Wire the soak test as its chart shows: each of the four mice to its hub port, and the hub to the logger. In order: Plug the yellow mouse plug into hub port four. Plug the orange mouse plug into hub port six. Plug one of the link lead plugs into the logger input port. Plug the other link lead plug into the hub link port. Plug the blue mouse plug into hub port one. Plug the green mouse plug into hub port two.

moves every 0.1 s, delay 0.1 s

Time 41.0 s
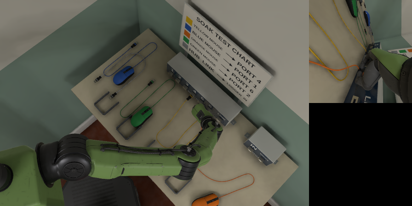C570 R554835362543581539429503570003t520534606i519558607m506545563r490543556e520742290

R499500500497500501500
R498500499498500501500
R497500499499500501500
hold
R499500500
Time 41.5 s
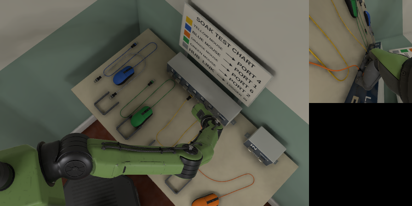C570 R554835361542583537429504571002t519534606i519558608m506545563r490543556e521740290

R500500501501500500500t501516490i503485490
Rt500506497i501494497
Rt500499500i500501500
Rt500497500i500502500
Rt500496501i499504500
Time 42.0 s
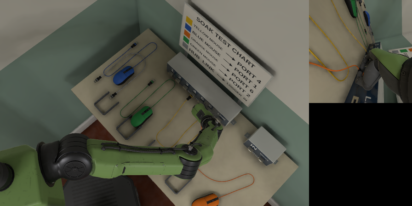C570 R554835361542583538429504571003t519534606i519558608m506545563r490543556e521741290

Rt500495501i499505500
Rt499493501i499507500m500499505r500498504
Rt498497499m500498507r500497506
Rt498499499m500498507r500497507
R500499499m500500506r500499506
